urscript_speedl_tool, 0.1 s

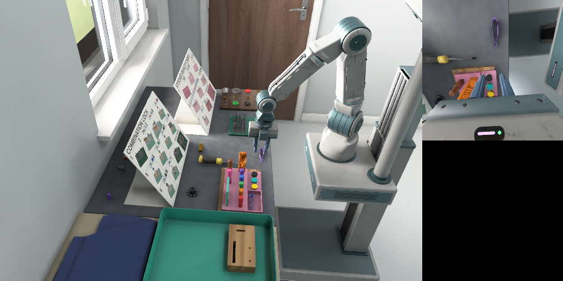R 200 884 1081, -1 100 -1, 100 1 -9, 31. Base. Camera 1005, 0 61 79, 100 0 0

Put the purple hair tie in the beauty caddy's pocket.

speedl(in_tool([0.240, 0.032, 0.005, -0.03, 0.01, 0.00]), a=5)
rq_move(179)
set_base([0.000, 0.000, 0.00])
